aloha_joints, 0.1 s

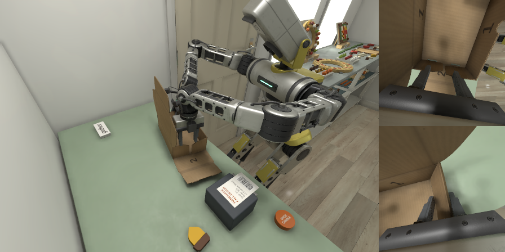R joints 106 48 -116 117 64 -63 78, 486 -186 41, 48 1 -88, -1 -100 -2, 36. L joints 99 15 -98 80 99 -86 -27, 483 31 81, 1 0 -100, -100 3 -1, 54. Torso joints 324. Base. Camera 688 545 580, -30 -73 -61, -93 37 1
[1.735, 0.265, -1.704, 1.401, 1.734, -1.509, -0.479, 0.49, 1.845, 0.841, -2.019, 2.040, 1.124, -1.103, 1.358, 0.33, 0.324, 0.000, 0.000, 0.000]

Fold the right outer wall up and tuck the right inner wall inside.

[1.720, 0.262, -1.712, 1.397, 1.732, -1.499, -0.484, 0.50, 1.818, 0.853, -2.035, 2.030, 1.096, -1.084, 1.342, 0.20, 0.324, 0.000, 0.000, 0.000]
